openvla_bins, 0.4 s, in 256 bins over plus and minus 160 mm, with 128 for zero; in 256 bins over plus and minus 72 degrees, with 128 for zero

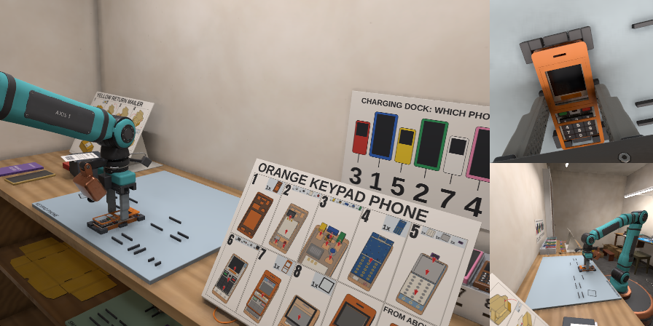R -346 133 1083, -5 96 28, 76 22 -61, 50. Base. Camera 496, 5 -96 -28

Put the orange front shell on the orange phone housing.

128 128 129 128 128 128 104 128 128 128
